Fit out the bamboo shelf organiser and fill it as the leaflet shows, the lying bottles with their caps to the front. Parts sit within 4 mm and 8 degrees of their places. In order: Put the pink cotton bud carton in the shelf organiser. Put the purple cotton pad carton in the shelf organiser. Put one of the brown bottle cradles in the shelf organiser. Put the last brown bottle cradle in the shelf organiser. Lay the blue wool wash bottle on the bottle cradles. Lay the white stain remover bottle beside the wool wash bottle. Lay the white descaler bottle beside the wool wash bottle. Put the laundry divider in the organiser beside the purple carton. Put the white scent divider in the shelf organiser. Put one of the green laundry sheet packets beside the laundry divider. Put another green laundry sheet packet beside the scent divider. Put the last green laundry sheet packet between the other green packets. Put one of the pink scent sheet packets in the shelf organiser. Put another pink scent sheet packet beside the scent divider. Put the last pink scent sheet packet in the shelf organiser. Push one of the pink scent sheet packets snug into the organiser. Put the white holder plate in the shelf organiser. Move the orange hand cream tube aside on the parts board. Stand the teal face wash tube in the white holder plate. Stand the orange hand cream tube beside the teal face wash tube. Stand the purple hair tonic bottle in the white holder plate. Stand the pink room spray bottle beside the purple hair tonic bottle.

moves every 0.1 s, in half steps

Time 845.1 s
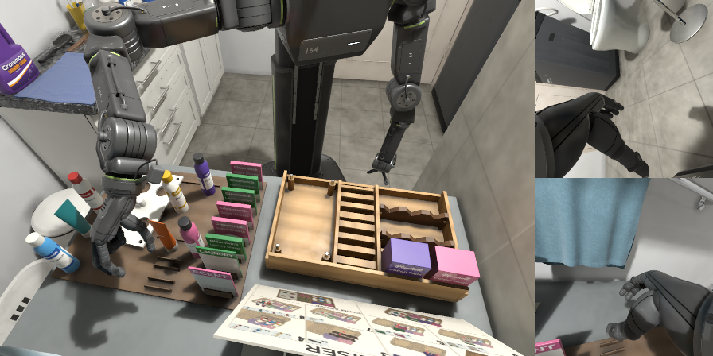C551 R436618301529589464430494429047t513510604i520569605m506569605r492534555l482532550e419570405 L618759465475587542411497454081t513510603i518411604m503410605r489410602l476412586e606647449

R365488532494512492500
R365490537496514491500
R366490539496514491500
R367490540496514491500
R368488542494514492500
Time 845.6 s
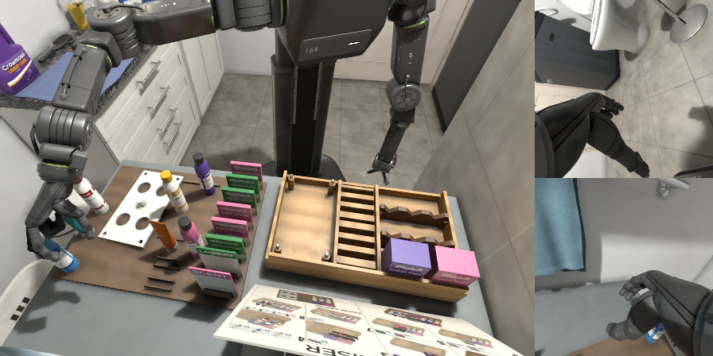C551 R407616307531586459423497436047t513510604i520569605m506569605r492534555l482532550e415574416 L618759465475587542411497454081t513510603i518411604m503410605r489410602l476412586e606647449

R370488543494512492500e495512524
R382492540494512492500e498512514 Le500500500
R399498535495510494500
R432512524496508495500
R461526515
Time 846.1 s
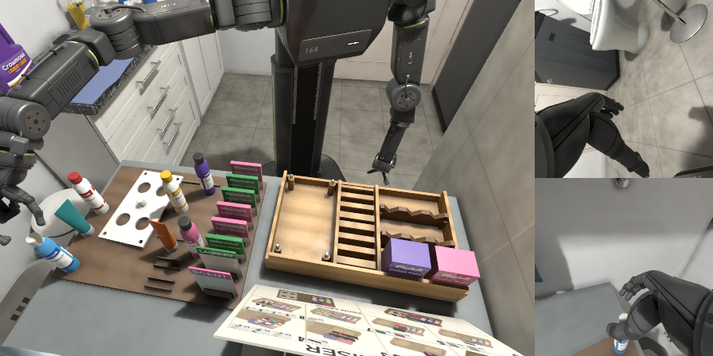C551 R383616314533582453419500442047t513510604i520569605m506569605r492534555l482532550e414576419 L618759465475587542411497454081t513510603i518411604m503410605r489410602l476412586e606647449

R485524507500502500500
hold
R501502502
hold
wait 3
R503496503
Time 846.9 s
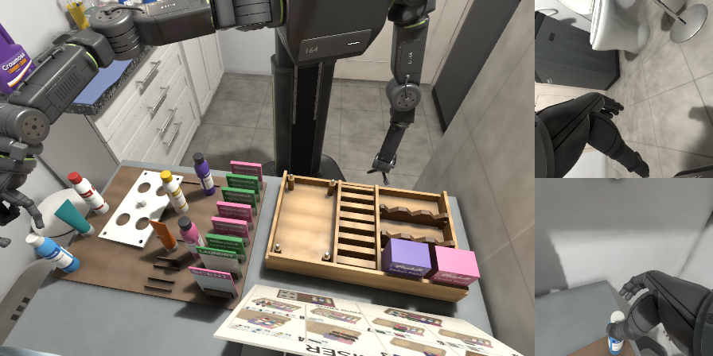C551 R381619315533582453418500443047t513510604i520569605m506569605r492534555l482532550e414576418 L618759465475587542411497454081t513510603i518411604m503410605r489410602l476412586e606647449

R506496504
hold
hold
hold
R504516505
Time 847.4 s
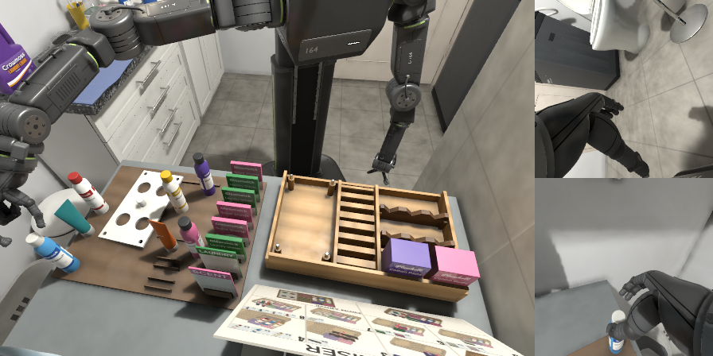C551 R381619315533582453418500443047t513510604i520569605m506569605r492534555l482532550e414576419 L618759465475587542411497454081t513510603i518411604m503410605r489410602l476412586e606647449

R503532507
R503548507500502500500
R501550508
R501550506
R500550504
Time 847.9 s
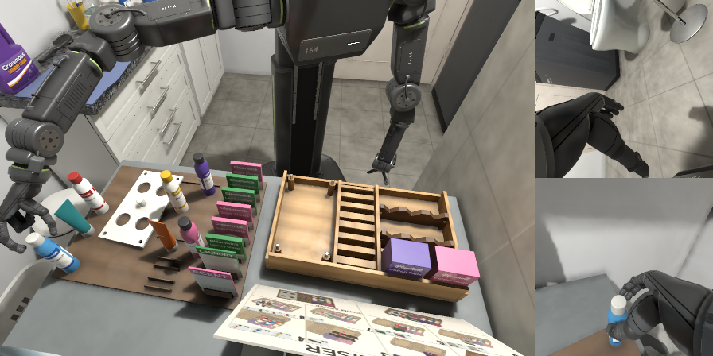C551 R382629316533582453418500443047t513510604i520569605m506569605r492534555l482532550e414576418 L618759465475587542411497454081t513510603i518411604m503410605r489410602l476412586e606647449

R501548502
R501546502
R502544504
R502538504
R502526504
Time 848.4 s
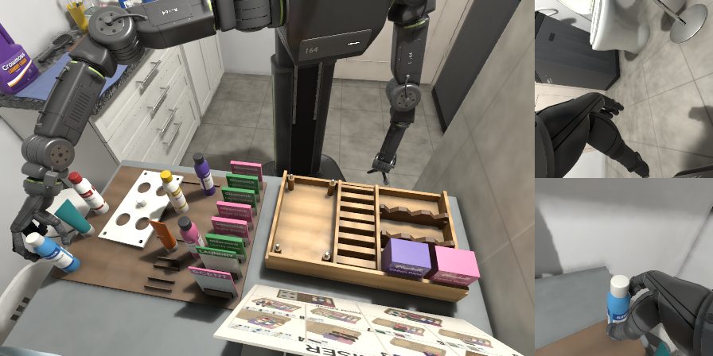C551 R382639316533582453418500443047t513510604i520569605m506569605r492534555l482532550e416576413 L618759465475587542411497454081t513510603i518411604m503410605r489410602l476412586e606647449

hold
hold
Rt500503500i500497500m500497500
Rt500505500i500495500m500495500
Rt500505500i500495500m500495500
Rt500505500i500495500m500495500
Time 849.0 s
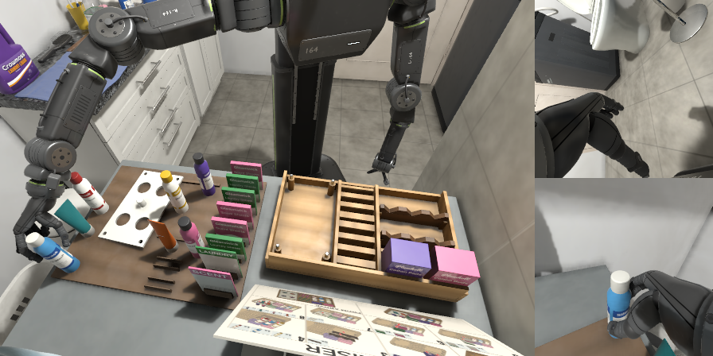C551 R382640316533582453418500443039t513513604i520565605m506565605r492534555l482532550e416576412 L618759465475587542411497454081t513510603i518411604m503410605r489410602l476412586e606647449

Rt500504500i500495500m500495500
Rt500504500i500495500m500495500
Rt500504500i500495500m500495500
Rt500499500i499500500m500495500
Rt500501500i500499500m500499500
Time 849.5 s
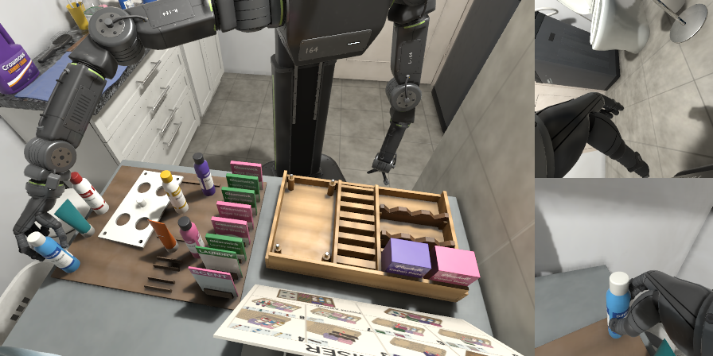C551 R382640316533582453418500443030t513516605i520560606m506559606r492534555l482532550e416576412 L618759465475587542411497454081t513510603i518411604m503410605r489410602l476412586e606647449

Rt500508499i499496499m500497499r500500499l500501499
Rt501516497i500492498m500495498r500500497l500500498
Rt501514497i499493498
R503492501t501514497i499492499m499494498l501500498
R503472501r500500498l501500498
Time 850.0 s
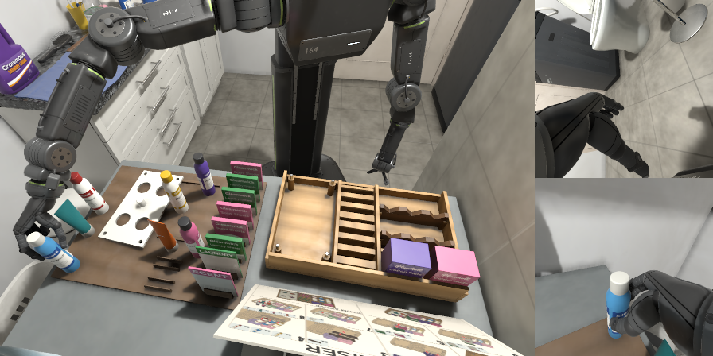C551 R382640316533582453418500443028t513518604i520559605m505558605r492534552l483533548e416576412 L618759465475587542411497454081t513510603i518411604m503410605r489410602l476412586e606647449

R503446501i499492498m500493498r500500498
R503412503t501514497r500500498l500500498
R506384504t501515497i499491498r500500498l500500498e488496541
R517368503t502517496m500492498r500500498e489492540 Le500500500
R532366503t502519495i499490498m499492497r500500498l500501498
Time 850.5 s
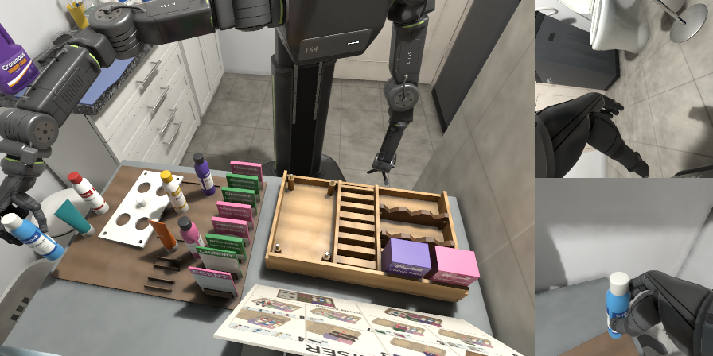C551 R383620316532582453417500444027t513518605i520559606m506558605r492534549l483533545e414575419 L618759466475587542412497453081t513510603i518411604m503410605r489410602l476412586e604647449

R554382502499496503500r500501498
R572400500497492508500
R580430501495482518500l500501499
R580454501492474526500
R586472501492468532500r499501499
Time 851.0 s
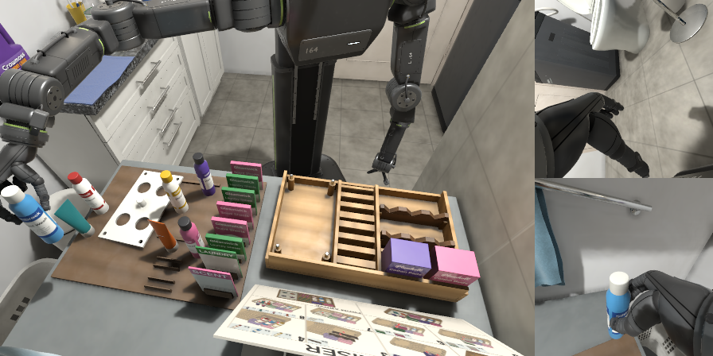C551 R397603316528584453424489436027t513518604i520559606m505557605r492535548l482534543e412575426 L618759465475587542411497454081t513510603i518411604m503410605r489410602l476412586e606647449

R599484501491468533500
R616490500491466533500
R628496501491466533500
R634498501491466535500
R637498502491468535500e501506493
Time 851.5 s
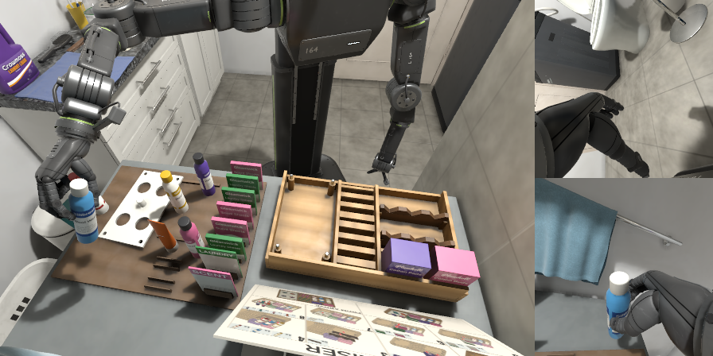C551 R421602316516587453447467422027t513518604i520559606m505557605r491536547l482534543e412575429 L618759465475587542411497454081t513510603i518411604m503410605r489410602l476412586e606647449

R636498504491468533500 Le500500500
R637498506492466532500
R635498507492466532500
R636500509493466534500
R636498509491468535500
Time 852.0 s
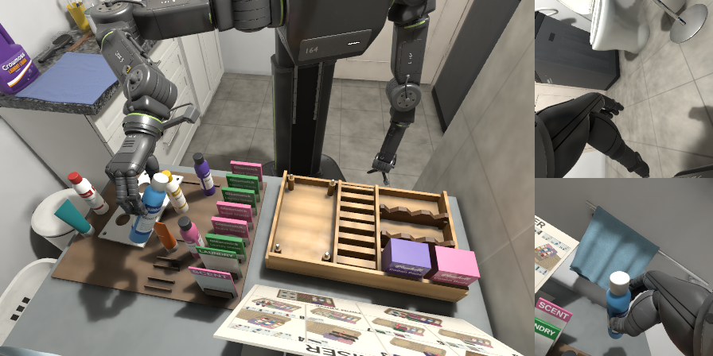C551 R450602317506586450477453415027t513518604i520559606m505557605r491536547l482534543e413575424 L618759465475587542411497454081t513510603i518411604m503410605r489410602l476412586e606647449

R636498509491468533500
R637498511491468533500
R635498512491466533500
R636498513491466535500
R634498514491466535500
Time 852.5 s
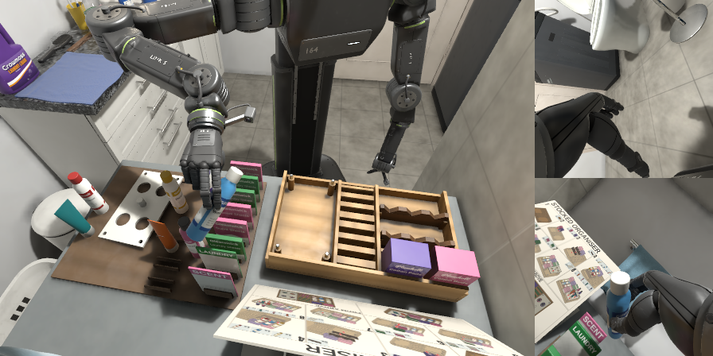C551 R478602319497583444510445417027t513518604i520559606m505557605r491536547l482534543e416573411 L618759465475587542411497454081t513510603i518411604m503410605r489410602l476412586e606647449

R635498516491468535500e540486414
R635500518491468533500e548482408 Le500500500
R635498518491468533500e556480405
R634498519491468535500e565480405
R634498520491468535500e574480407 Le502500499
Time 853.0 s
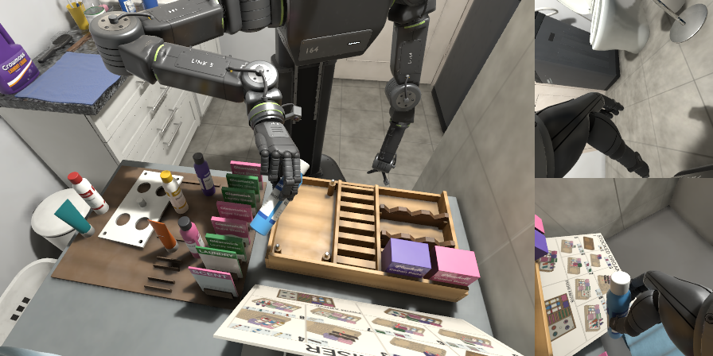C551 R506602322490577437542446427027t513518604i520559606m505557605r491536547l482534543e427569391 L618759465475587542411497454081t513510603i518411604m503410605r489410602l476412586e605647449

R633500521491468535500e584480409
R633500523491468533500e590480413
R633498523491468533500e600478420 Le500500500
R634498525491468535500e605476426
R634498525491468535500e613474434
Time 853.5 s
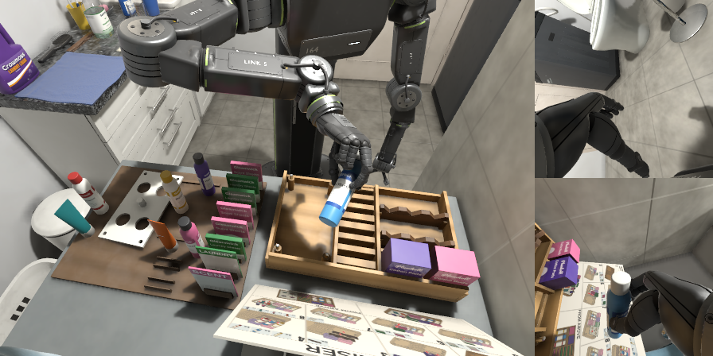C551 R535602326487570430570457444027t513518604i520559606m505557605r491536547l482534543e447565373 L618760465475587542412497454081t513510603i518411604m503410605r489410602l476412586e606647449

R635500527491466535500e615472444
R631500528491466533500e615472454
R622502528491466533500e611474465
R610506525491468533500e603476475
R593512522491468535500e587478485
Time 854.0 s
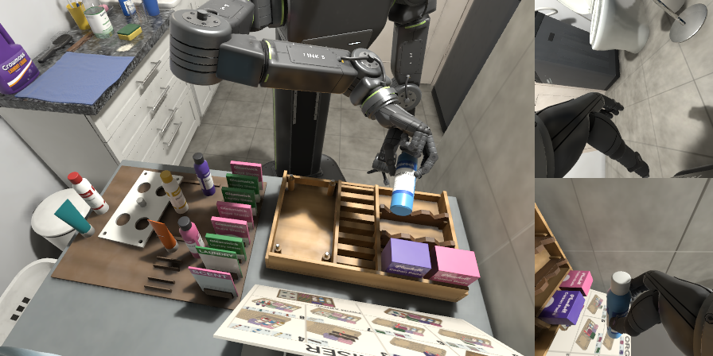C551 R561603332488562422590474466027t513518604i520559606m505557605r491536547l482534543e472559364 L618760465475587542411497454081t513510603i518411604m503410605r489410602l476412586e606647449

R579522519492470532500e575486490 Le504500498
R575540516494476525500e576506490
R575562515496484515500e580530488
R566590514e578556489
R550612513499496503500e567576492
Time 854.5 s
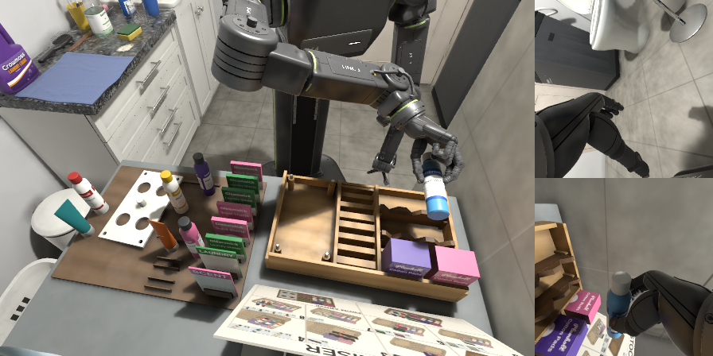C551 R577615335490557418597487479027t513518604i520559606m505557605r491536547l482534543e489561362 L618760465475587542411497454081t513510603i518411604m503410605r489410602l476412586e606647449

R528626509e546586495
R511622506e530584499
R502586504
hold
hold
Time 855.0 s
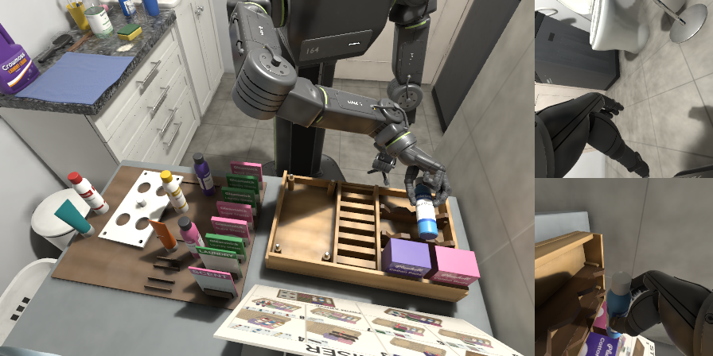C551 R580634335490557418597487480027t513518604i520559606m505557605r491536547l482534543e497575361 L618760465475587542411497454081t513510603i518411604m503410605r489410602l476412586e606647449

Rt500518495i499489497l500501500
hold
hold
hold
R496498500
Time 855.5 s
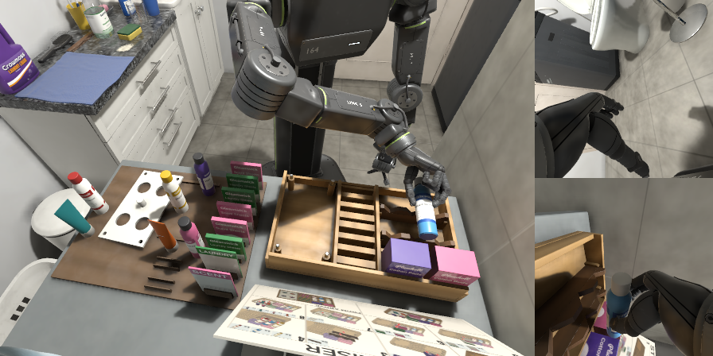C551 R580634335490557418597487480027t512518604i520558605m505557605r491536547l482535543e496576361 L618760465475587542411497454081t513510603i518411604m503410605r489410602l476412586e606647449

R494500501
hold
hold
hold
R498516501
R498532501
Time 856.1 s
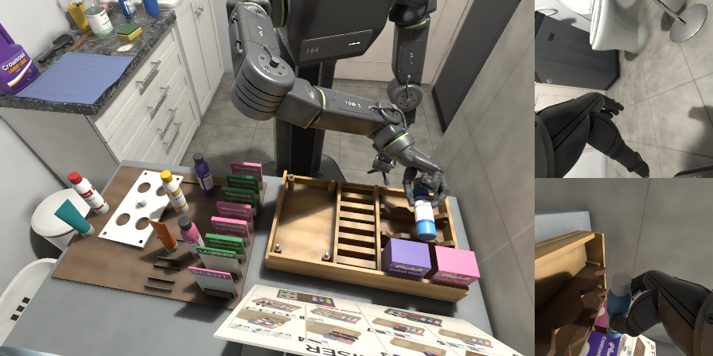C551 R580635335490557418597487480027t512518604i520558605m505557605r491536547l482535543e496576361 L618760465475587542411497454081t513510603i518411604m503410605r489410602l476412586e606647449

R498532501
R499516503
hold
hold
hold
Rt502519495m501493498
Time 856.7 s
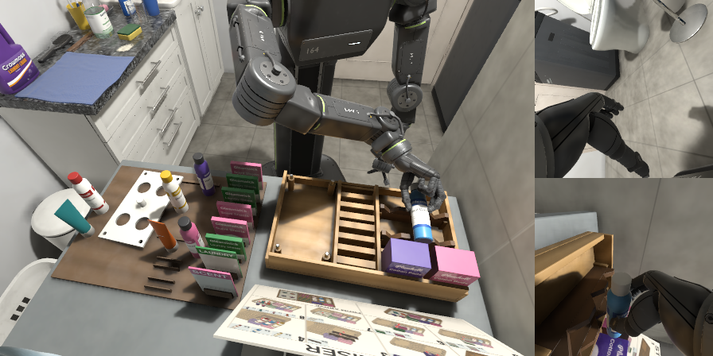C551 R580639335490557418597487480027t512518604i520558605m505557605r491536547l482535543e496579361 L618760466475587542411497454081t513510603i518411604m503410605r489410602l476412586e606647449

hold
R499500503498502501500
R499500503496502500500e501518502
R500500504494502501500e502526504
R502502504494502501500e499524503
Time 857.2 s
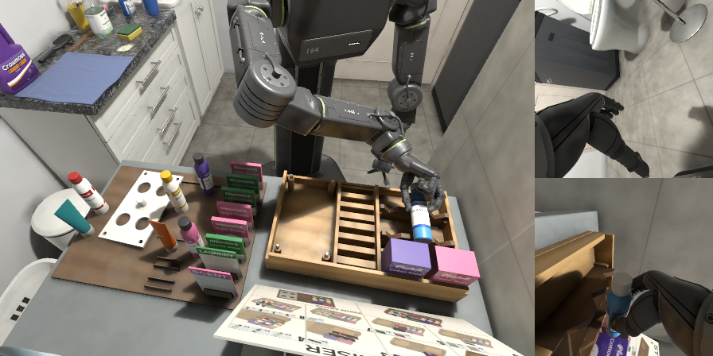C551 R580639335489555417597487479027t513518604i520558605m506558605r491536547l482535543e496581362 L618760465475587542411497454081t513510603i518411604m503410605r489410602l476412586e607647449

R501504502494502501500e503520503
R499512503e506520504
R499518503498502501500e500526504
R499520503e498530505
R499520503e496534506
